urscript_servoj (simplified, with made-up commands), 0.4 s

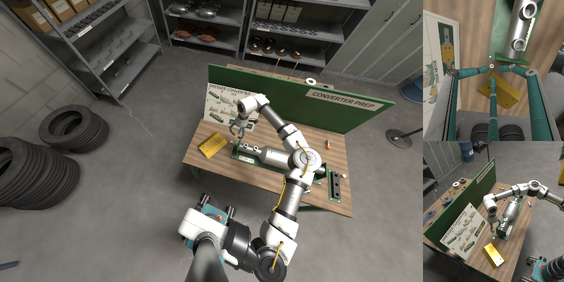R joints 105 10 -99 64 -78 89 66, 610 62 144, -1 -1 -100, -97 24 1, 27, tips 0 -20 200, 17 10 199, -17 10 200. Torso joints 305. Base. Camera 98 23 991, 41 19 -89, 41 -91 0
servoj([1.8303, 0.1757, -1.7285, 1.1129, -1.3533, 1.5521, 1.1602])
rq_move(216)
set_thumb([0.000, -0.020, 0.200])
set_index([0.017, 0.010, 0.199])
set_middle([-0.017, 0.010, 0.200])
set_torso([0.305])
set_base([0.000, 0.000, 0.0000])

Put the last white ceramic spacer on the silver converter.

servoj([1.7297, 0.1230, -1.7748, 1.0846, -1.4052, 1.4453, 1.3419])
set_thumb([0.000, -0.019, 0.200])
set_index([0.017, 0.009, 0.199])
set_middle([-0.018, 0.010, 0.200])
set_base([0.000, 0.000, 0.0002])
